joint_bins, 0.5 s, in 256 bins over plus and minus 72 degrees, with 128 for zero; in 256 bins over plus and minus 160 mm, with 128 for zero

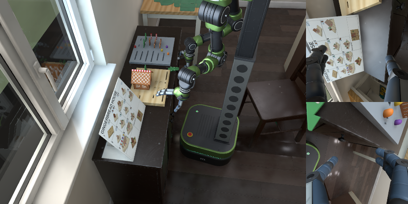R joints -37 -24 105 -1 -80 89, 309 -162 822, 41 -50 -76, 47 -60 65, 85, tips 0 -52 146, 12 49 147, -12 50 147. L joints 71 -24 137 0 -105 -71, 249 449 1018, 68 10 -73, -74 8 -67, 126, tips 0 75 145, 12 -74 147, -12 -74 147. Torso joints 746. Base. Camera -53 1375 2161, 25 -60 -76, -94 -33 -5

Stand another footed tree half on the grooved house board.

84 122 116 93 144 142 87 128 143 128 128 113 128 128 114 128 128 128 128 128 128 128 255 128 128 128 128 128 128 128 128 128 128 128 128 128
